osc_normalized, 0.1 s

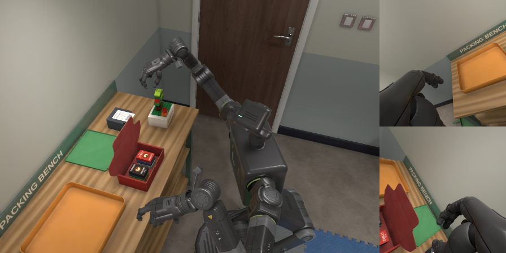R 465 -375 444, 20 3 -98, 97 17 20, 26, tips 15 26 124, 24 67 125, 6 67 125, -10 40 66, -22 39 60. L 456 289 410, 20 -2 -98, -97 15 -20, 96, tips 15 12 123, 24 -106 124, 6 -106 125, -10 -40 66, -21 -39 60. Base. Camera 432 783 1311, -10 -70 -70, -99 12 2

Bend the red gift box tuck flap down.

[-0.012, -0.006, 0.003, 0.000, 0.000, 0.000, 0.45, 0.000, 0.000, 0.000, 0.000, 0.000, 0.000, 0.000, 0.000, 0.000, 0.000, 0.000, 0.000, 0.000, 0.000, 0.000, -0.010, -0.003, 0.004, 0.003, -0.003, 0.001, -1.00, 0.000, 0.000, 0.000, 0.000, 0.000, 0.000, 0.000, 0.000, 0.000, 0.000, 0.000, 0.000, 0.000, 0.000, 0.000, 0.046, 0.064, -0.066]
